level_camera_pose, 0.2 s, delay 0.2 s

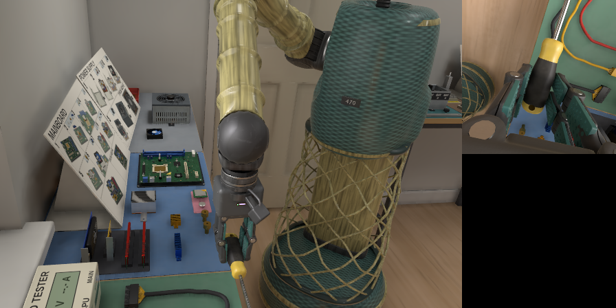R 40 494 584, 1 100 1, -98 1 -21, 32. Base. Camera 638, 3 45 89, 100 -7 0
R510623396501600501402501479032 B500500500

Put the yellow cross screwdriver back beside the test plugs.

R502625386500600500402500480000
